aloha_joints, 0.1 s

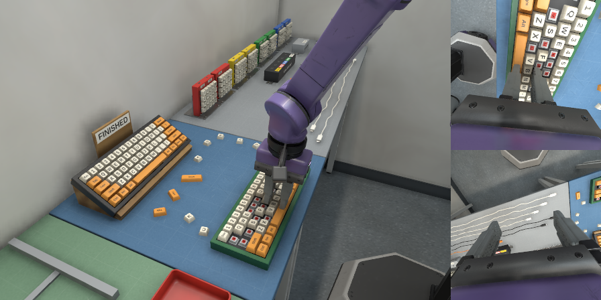R joints 145 31 70 114 105 101 -139, 353 -59 1146, 0 0 -100, 0 100 0, 94. L joints 155 34 -19 124 -41 -29 -63, 378 403 864, 4 0 -100, 99 12 4, 22. Torso joints 742. Camera 195 877 1320, 45 -69 -56, -84 -54 0
[2.705, 0.587, -0.324, 2.163, -0.724, -0.508, -1.105, 0.24, 2.526, 0.539, 1.226, 1.986, 1.833, 1.770, -2.434, 1.00, 0.742]

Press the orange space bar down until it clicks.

[2.654, 0.596, -0.313, 2.139, -0.740, -0.482, -1.105, 0.24, 2.520, 0.527, 1.224, 1.973, 1.833, 1.770, -2.437, 1.00, 0.742]
